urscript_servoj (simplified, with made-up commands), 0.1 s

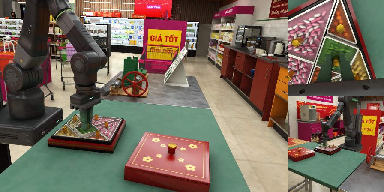R joints 17 29 108 0 43 2, 399 -172 887, 0 0 -100, -33 -95 0, 14. Torso joints 429. Base. Camera 671 -900 1238, -9 95 -29, 99 11 5
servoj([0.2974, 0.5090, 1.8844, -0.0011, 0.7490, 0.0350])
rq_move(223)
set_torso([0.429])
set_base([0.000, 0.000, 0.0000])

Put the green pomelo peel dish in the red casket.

servoj([0.2977, 0.5252, 1.8920, -0.0011, 0.7250, 0.0348])
rq_move(255)
set_base([0.000, 0.000, 0.0001])
